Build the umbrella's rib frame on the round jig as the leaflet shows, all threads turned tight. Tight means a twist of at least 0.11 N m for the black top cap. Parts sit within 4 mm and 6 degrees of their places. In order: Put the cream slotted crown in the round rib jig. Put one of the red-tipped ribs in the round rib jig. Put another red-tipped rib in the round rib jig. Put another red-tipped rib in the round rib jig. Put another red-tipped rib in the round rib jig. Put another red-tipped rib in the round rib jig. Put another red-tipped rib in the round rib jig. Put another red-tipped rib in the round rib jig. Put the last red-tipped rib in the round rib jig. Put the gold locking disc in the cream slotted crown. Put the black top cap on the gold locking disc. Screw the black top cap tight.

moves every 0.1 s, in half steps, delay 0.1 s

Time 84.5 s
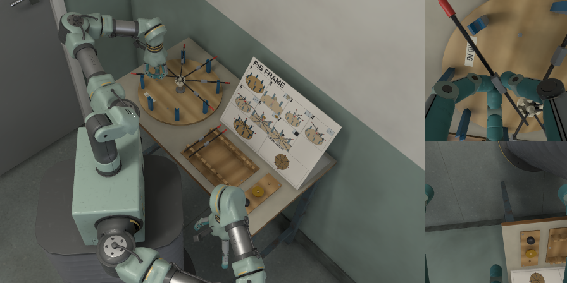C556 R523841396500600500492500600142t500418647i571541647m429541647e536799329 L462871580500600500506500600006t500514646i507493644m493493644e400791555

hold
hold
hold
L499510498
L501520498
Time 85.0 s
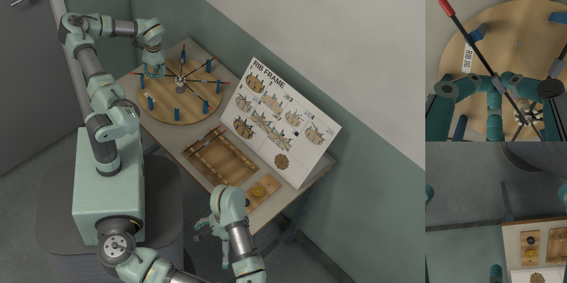C556 R523841396500600500492500600142t500418647i571541647m429541647e536799329 L461872581500600500506500600006t500514646i507493644m493493644e400791555

L501528498
L501526498
L499518498
hold
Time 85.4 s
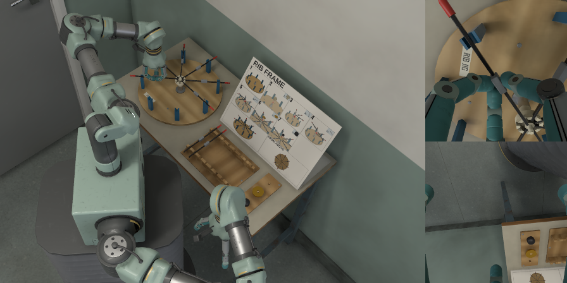C556 R523841396500600500492500600142t500418647i571541647m429541647e536799329 L462877581500600500506500600006t500514646i507493644m493493644e401792556

hold
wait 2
Lt500493496m504505497
L499498498t500498498i501502499m499502499
Lt500508500i511496502m489496502
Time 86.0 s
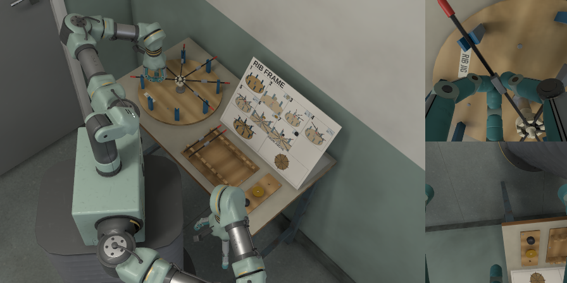C556 R523841396500600500492500600142t500418647i571541647m429541647e536799329 L462877581500600500506500600006t500514646i507493644m493493644e401792556

Lt500514501i518492503m482492503
Lt500515501i518492503m482492503
L499492498t500509500i511495501m490495501
L497478497t500503500i504498500
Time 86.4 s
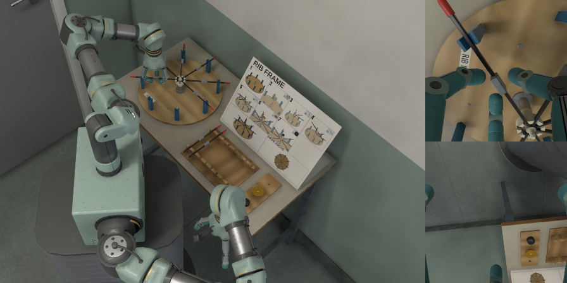C556 R523841396500600500492500600142t500418647i571541647m429541647e536799329 L462877581500600500506500600039t500529647i524486646m476486646e401792556

L499462496500502500500e495496496
L507452483500508500500
L523452465500518500500
L544458434500542500500
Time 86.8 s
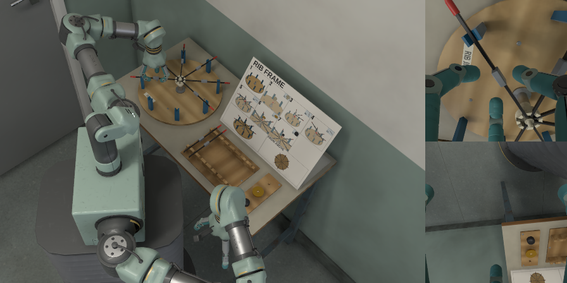C556 R523841396500600500492500600142t500418647i571541647m429541647e536799329 L463872580500600500508500600043t500530647i526485646m475485646e400791555

L566464407500570500500
L581472386500596500500
L588480375500612500500e569508534
L588488373498622499500e585520539
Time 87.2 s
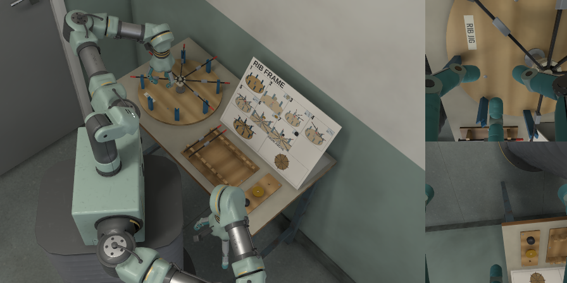C556 R523841396500600500492500600142t500418647i571541647m429541647e536799329 L474866565500600501548500588043t500530647i526485646m475485646e408789559

L585492377498626499500e597530540
L582496380498628499500e612538538
L582502380500628500500e624554538
L583508378500628500500
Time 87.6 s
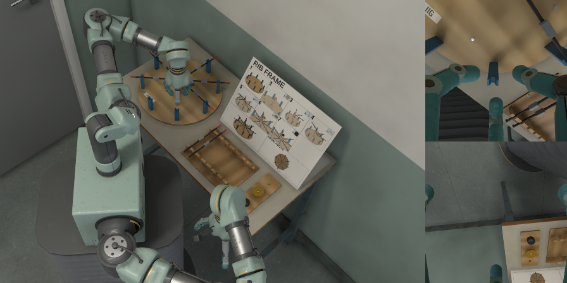C556 R523841396500600500492500600142t500418647i571541647m429541647e536799329 L489865544500600500595500532043t500530647i526485646m475485646e426795566

L585516377500626500500
L585528379498622499500
L581542384498612499500
L565554402500594500500
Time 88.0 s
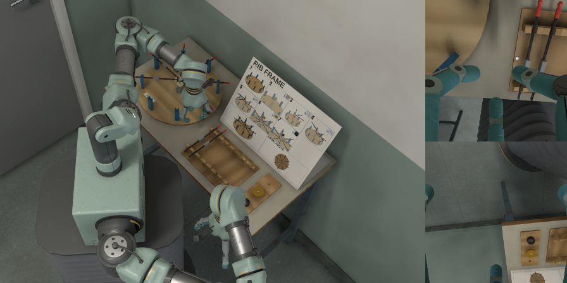C556 R523841396500600500492500600142t500418647i571541647m429541647e536799329 L504869524500600500592500460043t500530647i526485646m475485646e453811567

L548562426501572498500
L527556456501544498500
L510546478501522498500
L502526492
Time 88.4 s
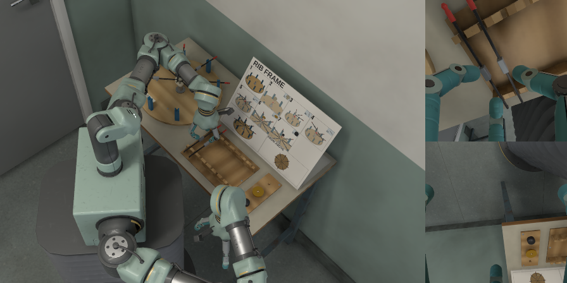C556 R523841396500600500492500600142t500418647i571541647m429541647e536799329 L512879512500600500568500427043t500530647i526485646m475485646e466821564

L499512498500502500500
hold
hold
hold
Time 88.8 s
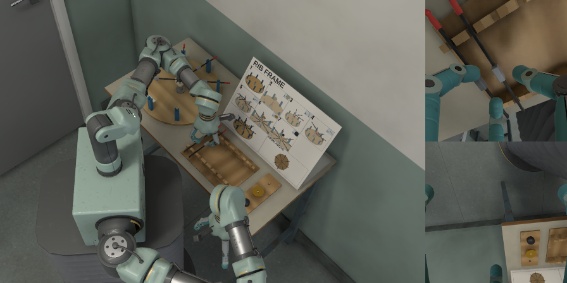C556 R523841396500600500492500600142t500418647i571541647m429541647e536799329 L512882512500600500567500426043t500530647i526485646m475485646e466821564

L499512498t500496500i497502500m503502500
L498528499t500488500i490506500m510506500
L498534499t500488500
L498528499t500488500i490506500m510506500
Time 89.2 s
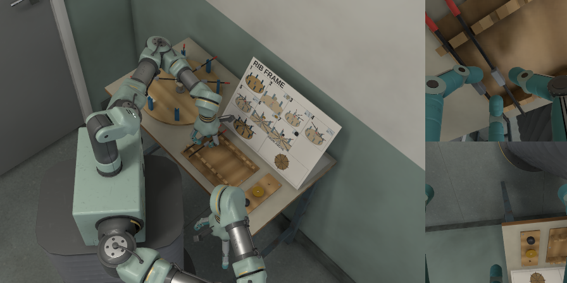C556 R523841396500600500492500600142t500418647i571541647m429541647e536799329 L512886512500600500567500426025t500520647i519489647m482489647e466823564

L499514498t500497499i497502499m503502499
Lt500494498i493504497m507504497
Lt500499500i499500500m501500500
Lt500496499i496502499m504502499
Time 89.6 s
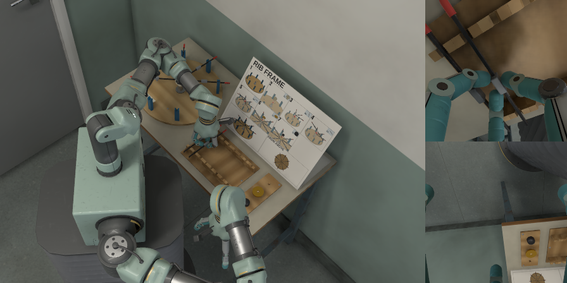C556 R523841396500600500492500600142t500418647i571541647m429541647e536799329 L512888512500600500567500426014t500515646i513492645m487492645e466824564

Lt500493497i494504497m507505497
Lt500491496i491506495m509507495
Li493506496
L498494499t500491496i496506497m504506497
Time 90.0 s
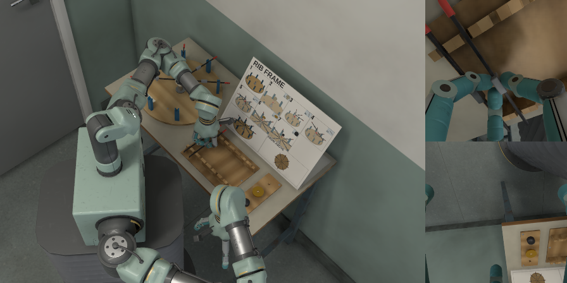C556 R523841396500600500492500600142t500418647i571541647m429541647e536799329 L512888512500600500567500426007t500514646i508493644m492493644e466824564

L498476499i498506498m502505498
L496454501500496500500i499506499
L489424509500472500500m501506499
L477404523500440500500i495505497m504505497
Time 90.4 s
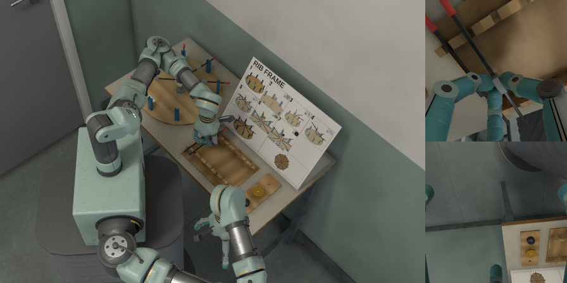C556 R523841396500600500492500600142t500418647i571541647m429541647e536799329 L512882512500600500570500428007t500514646i508494644m492494644e465821564

L461402541500408500500
L449412556500388500500
L442430565500378500500
L439446568500374500500
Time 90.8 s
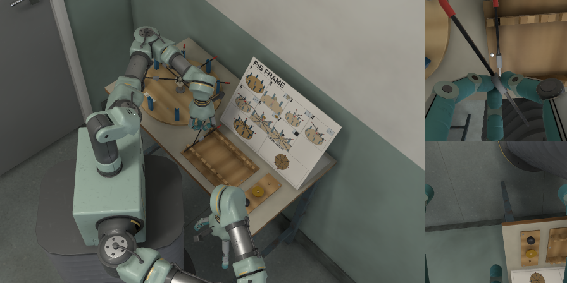C556 R523841396500600500492500600142t500418647i571541647m429541647e536799329 L505867521500600500598500480006t500514646i507493644m493494644e452811568

L438460570500372500500
L438468570500372500500e391432496
L438476570500370500500
L439482568500370500500
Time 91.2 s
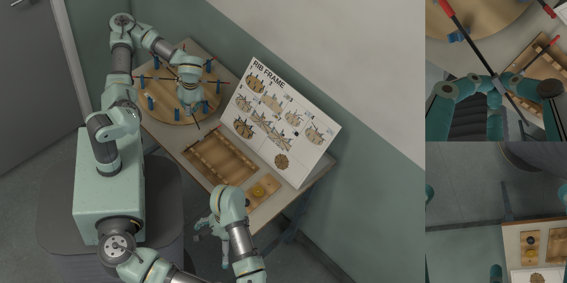C556 R523841396500600500492500600142t500418647i571541647m429541647e536799329 L494861533500600500585500552006t500514646i507493644m493494644e433798567

L438488570500372500500
L438492572500372500500
L435498575500372500500e413476471
L433504574500372500500e417486470
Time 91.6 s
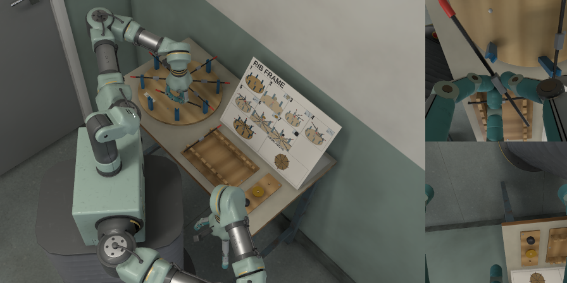C556 R523841396500600500492500600142t500418647i571541647m429541647e536799329 L484860545500600500526500597006t500514646i507493644m493494644e416791562

L432514576500374500500e425496470
L432524576500380500500e435498471
L438536570502392501500e448508477
L448542558502412501500
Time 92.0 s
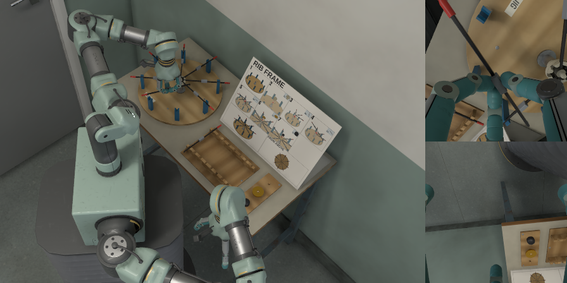C556 R523841396500600500492500600142t500418647i571541647m429541647e536799329 L473864558500600500456500590006t500514646i507493644m493494644e404790557

L464544538500440500500
L479538521500468500500
L490524507
hold
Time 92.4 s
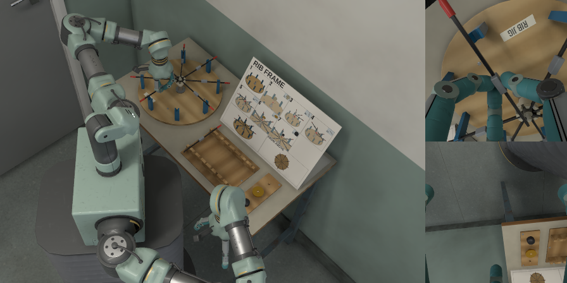C556 R523841396500600500492500600142t500418647i571541647m429541647e536799329 L468871564500600500433500575006t500514646i507493644m493494644e401793556

hold
L499496498500500500500
L499496498
hold
L499504498
L501516498
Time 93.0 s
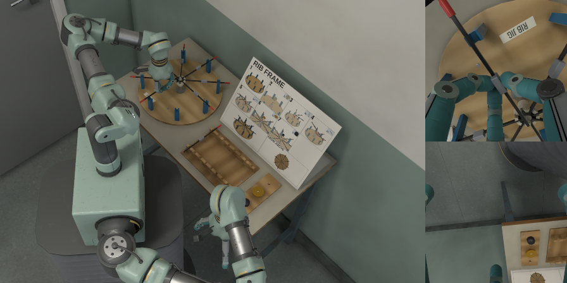C556 R523841396500600500492500600142t500418647i571541647m429541647e536799329 L468872564500600500433500574006t500514646i507493644m493494644e401793556

L501524498500502500500i497506497
L500528500
L498522499
Li496504497
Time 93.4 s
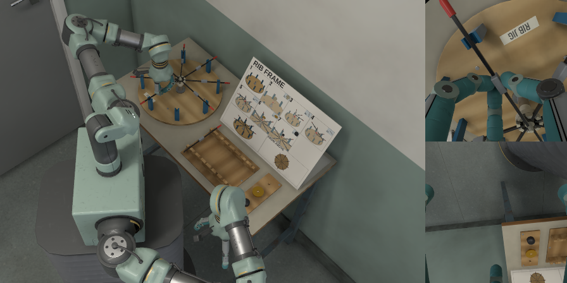C556 R523841396500600500492500600142t500418647i571541647m429541647e536799329 L469876564500600499434500575006t500514646i507494644m493494644e402794557

hold
hold
Lt500492496
Lt500497498i502502500m499501500
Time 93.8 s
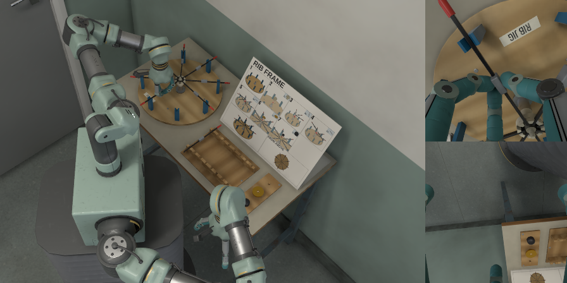C556 R523841396500600500492500600142t500418647i571541647m429541647e536799329 L468877564500600500434500575006t500514646i507493643m493494644e402794557

Lt500508500i511496502m489496502
Lt500515500i518492503m483492503
L499496498t500515501i518492503m483492503
L499492498t500509500i510495501m490495501
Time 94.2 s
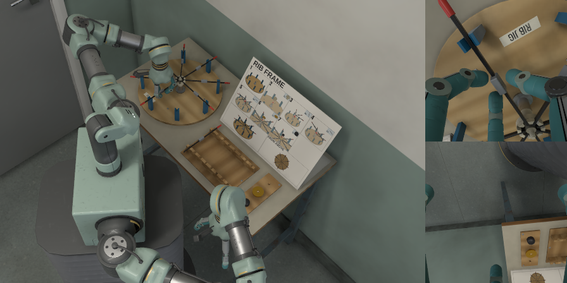C556 R523841396500600500492500600142t500418647i571541647m429541647e536799329 L468877564500600500434500575035t500527646i522487646m479487646e402794557

L499478498t500503500
L499464496
L499456487502508501500
L503456476500518500500
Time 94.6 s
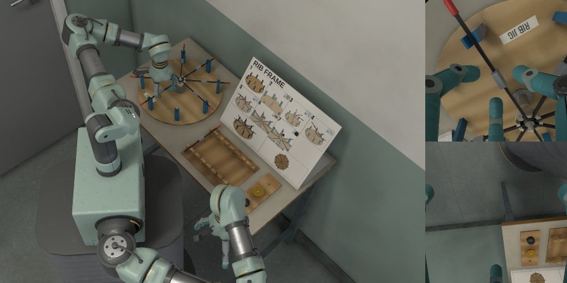C556 R523841396500600500492500600142t500418647i571541647m429541647e536799329 L469873563500600500434500575043t500530647i525485646m475485646e402792556

L509462455500542500500e504492501
L516466436500568500500e513492506
L525474422500594500500e530490513
L532478416500612500500e540492520
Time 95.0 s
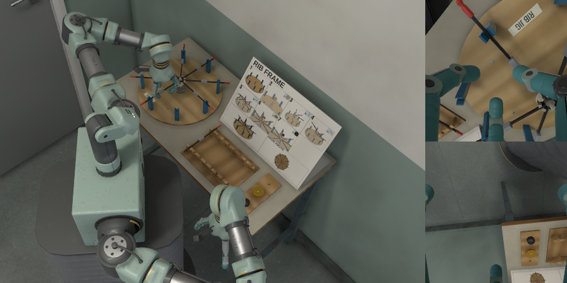C556 R523841396500600500492500600142t500418647i571541647m429541647e536799329 L471867554500600500463500593043t500530647i525485646m474485646e403790557

L539484415500620500500e553498526
L542488420500624500500e563504528
L542494425500624500500e573510529
L545496430500624500500e579520531
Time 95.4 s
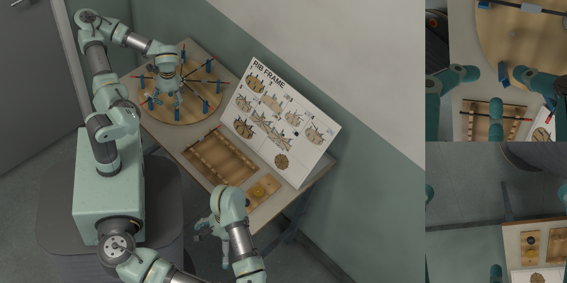C556 R523841396500600500492500600142t500418647i571541647m429541647e536799329 L478865541500600500534500594043t500530647i525485646m474485646e413790561

L548498433500624500500
L551500438500624500500
L554504441498624499500
L558508442498626499500
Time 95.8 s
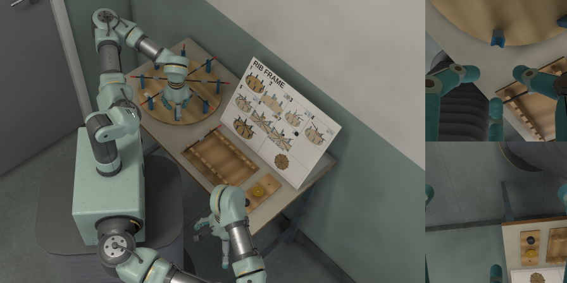C556 R523841396500600500492500600142t500418647i571541647m429541647e536799329 L487866530500600500588500547043t500530647i525485646m474485646e428796566

L562514445500626500500
L565522448500624500500
L566532452500622500500
L564540458500616500500
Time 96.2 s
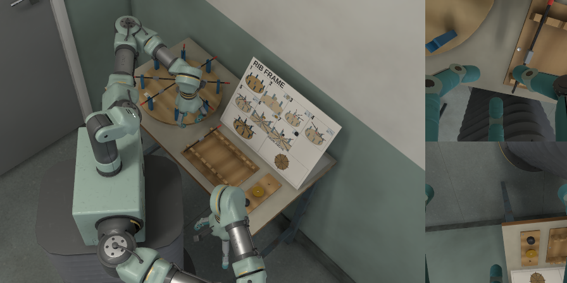C556 R523841396500600500492500600142t500418647i571541647m429541647e536799329 L498869522499600500597501476043t500530647i525485646m474485646e446807568

L555550468501604498500
L540554476501586498500
L523550486501558498500
L510540493500532500500
